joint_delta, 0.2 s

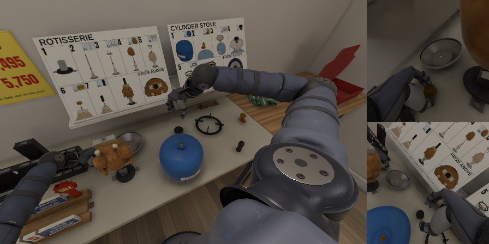R joints 74 82 -69 128 66 -67 44, 469 -320 273, 0 0 -100, 100 8 0, 44, tips 15 17 124, 24 76 125, 6 76 126, -10 40 66, -22 39 59. L joints 56 13 -63 47 79 -48 -23, 650 31 16, -14 -15 -98, -71 71 0, 30, tips 15 -23 124, 24 -68 125, 6 -69 125, -10 -40 60, -21 -39 55. Torso joints 709. Base. Head -40 45. Camera 112 -53 663, 54 -46 -71, -64 -77 0

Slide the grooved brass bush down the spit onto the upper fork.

R497502502498514515504501t500500500i500500500m500501500r500500499l500500500 L500511498522494495516485t501484496i499508498m500508498r500500499l500500498 B500500500 E501500
